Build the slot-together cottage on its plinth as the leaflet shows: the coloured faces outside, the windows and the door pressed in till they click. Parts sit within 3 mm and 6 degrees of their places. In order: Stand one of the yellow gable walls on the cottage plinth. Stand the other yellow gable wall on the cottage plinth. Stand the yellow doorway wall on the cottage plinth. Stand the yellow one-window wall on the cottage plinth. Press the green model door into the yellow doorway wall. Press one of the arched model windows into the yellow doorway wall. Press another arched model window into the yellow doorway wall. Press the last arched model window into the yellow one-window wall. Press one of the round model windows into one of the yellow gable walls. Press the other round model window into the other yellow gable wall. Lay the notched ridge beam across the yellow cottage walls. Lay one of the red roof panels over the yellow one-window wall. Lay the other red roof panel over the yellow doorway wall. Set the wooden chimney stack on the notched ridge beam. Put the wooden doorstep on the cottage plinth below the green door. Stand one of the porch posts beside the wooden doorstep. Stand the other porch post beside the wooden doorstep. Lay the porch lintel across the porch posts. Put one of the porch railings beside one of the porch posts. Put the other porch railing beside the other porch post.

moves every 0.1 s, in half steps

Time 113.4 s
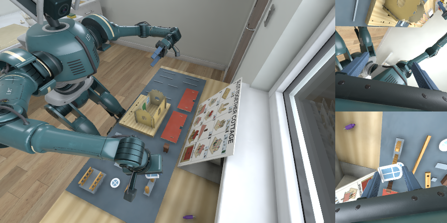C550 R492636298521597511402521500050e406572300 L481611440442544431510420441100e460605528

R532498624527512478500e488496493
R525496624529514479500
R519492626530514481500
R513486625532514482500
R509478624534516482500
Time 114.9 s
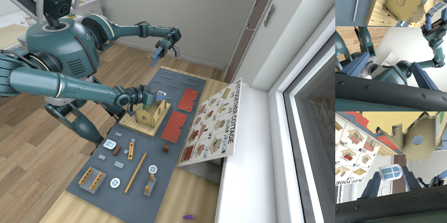C550 R495619382569545556430522568050e411545317 L481611440442544431510420441100e460605528

R477464578562534492500e533514520
R472474570567536495500e538570479
R471486552570538498500e541622453
R469496536572538498500e539662449
R468502518572538498500e538666472
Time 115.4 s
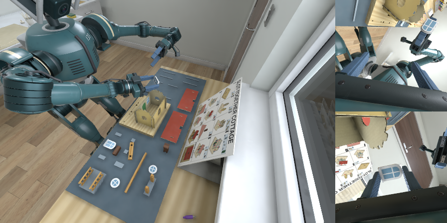C550 R488614399588511547457476587050e421565314 L481611440442544431510420441100e460605528

R466506506572538498500e535648500
R464508492573538500500e525634514
R461516480573540500500e517634522
R457520467570540498500e498642521
R453526459570540498500e468664520
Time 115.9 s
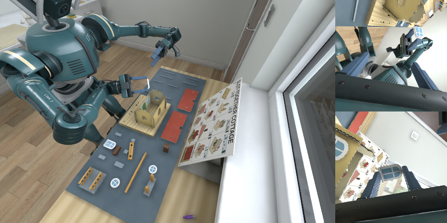C550 R478617396599491513485425564050e426601317 L481611440442544431510420441100e460605528

R453542451566540500500e439676520
R453558447561540501500e415666524
R455576446554536499500e400644527
R456588450548534499500e389622526
R463590457537528500500e391594525
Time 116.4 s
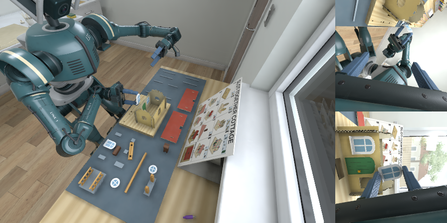C550 R466633383597495475500402519050e404641323 L481611440442544431510420441100e460605528

R471580465529522500500e403568524
R480560474521516500500e430542518
R489540484513510501500e456524513
R502520491506504500500e477512507
R512508492e486508502
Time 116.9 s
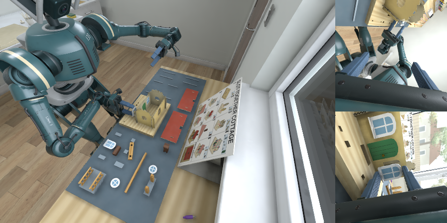C550 R461647377593501462501400501050e387652327 L481611440442544431510420441100e460605528

R511500495
hold
hold
Re491504505
R502500499e471516515
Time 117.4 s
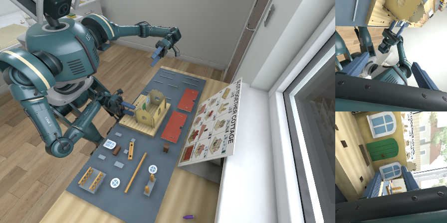C550 R463647377593501462501400501046e386653327 L481611440442544431510420441100e460605528

Re455524523
Re448526528
Re447524532
Re445522534
Re453516532
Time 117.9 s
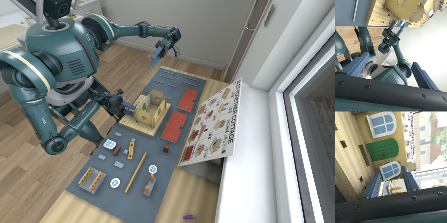C550 R463647377593501462501400501046e373659335 L481611440442544431510420441100e460605528

hold
hold
hold
hold
R501488502498498499500
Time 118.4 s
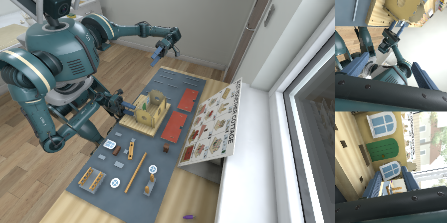C550 R463647377593501462501400501046e370660337 L481611440442544431510420441100e460605528

R503478503
R502484501498498499500
hold
R500500500
R500500500500500500503
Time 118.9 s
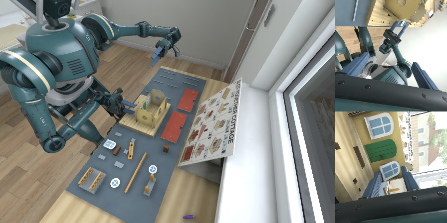C550 R463644377593499464500400503048e370660336 L481611440442544431510420441100e460605528

hold
R500500500500500500504
R500500500
R500500500500500500504
hold
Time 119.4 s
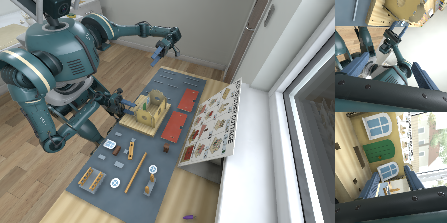C550 R463644377593499464500400503058e370660336 L481611440442544431510420441100e460605528

R500500500500500500504
hold
hold
hold
R502504499
R504506499
